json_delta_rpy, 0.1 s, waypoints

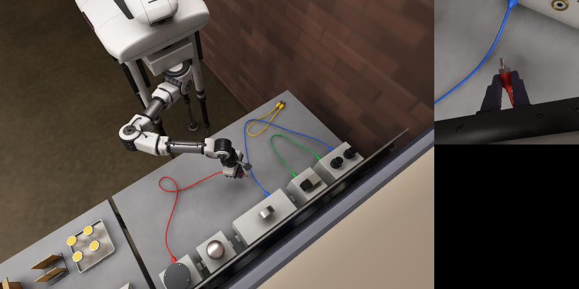R 731 3 97, 26 21 -94, 60 -80 -1, 17. Base. Camera 1042 -269 1177, -40 22 -89, 55 83 -5

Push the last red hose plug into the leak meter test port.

{"arm": {"position": {"x": 45.2, "y": -10.4, "z": -4.5}, "rotation": {"roll": -0.4, "pitch": -0.3, "yaw": -25.5}, "grip": 0.00}, "base": {"forward": 0.2, "left": 0.4, "turn_left": 0.0}}
